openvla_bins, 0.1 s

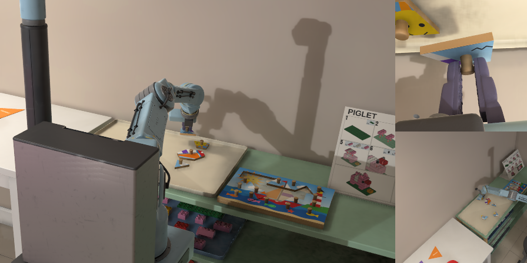R -34 -17 2035, -4 60 80, -100 -8 1, 13. Base. Camera 859, 7 -92 -39

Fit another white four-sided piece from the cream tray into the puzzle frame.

129 128 126 128 123 126 36 128 128 128
